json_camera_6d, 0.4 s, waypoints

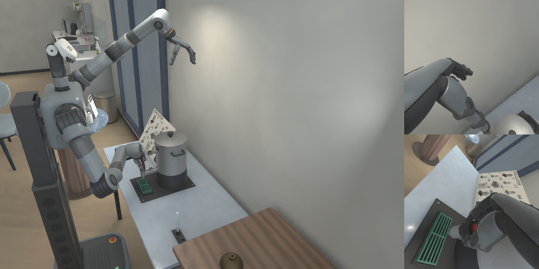R -360 195 1662, 23 81 53, -28 -47 84, 25, tips 16 24 123, 25 67 125, 6 65 125, -14 43 56. L -100 -373 1428, -2 89 46, -93 16 -34, 96, tips 17 13 122, 29 -106 123, 6 -107 125, -18 -107 121. Base. Camera 1115, 2 -89 -46
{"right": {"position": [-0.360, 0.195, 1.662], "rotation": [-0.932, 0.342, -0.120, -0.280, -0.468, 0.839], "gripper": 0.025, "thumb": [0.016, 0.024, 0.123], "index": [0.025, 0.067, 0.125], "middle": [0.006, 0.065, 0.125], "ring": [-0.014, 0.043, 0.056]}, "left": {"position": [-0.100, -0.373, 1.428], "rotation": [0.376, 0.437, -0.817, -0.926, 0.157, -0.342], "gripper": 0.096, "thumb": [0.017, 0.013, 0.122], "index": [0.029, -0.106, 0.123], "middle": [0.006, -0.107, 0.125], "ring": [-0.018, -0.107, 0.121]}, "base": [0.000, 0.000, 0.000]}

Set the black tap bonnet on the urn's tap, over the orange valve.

{"right": {"position": [-0.359, 0.197, 1.663], "rotation": [-0.945, 0.323, -0.054, -0.207, -0.457, 0.865], "gripper": 0.030, "thumb": [0.016, 0.022, 0.124], "index": [0.025, 0.070, 0.125], "middle": [0.006, 0.068, 0.125], "ring": [-0.013, 0.042, 0.056]}, "left": {"position": [-0.099, -0.373, 1.429], "rotation": [0.376, 0.437, -0.817, -0.926, 0.157, -0.343], "gripper": 0.096, "thumb": [0.017, 0.013, 0.122], "index": [0.029, -0.106, 0.123], "middle": [0.006, -0.107, 0.125], "ring": [-0.018, -0.107, 0.121]}, "base": [0.000, 0.000, 0.000]}
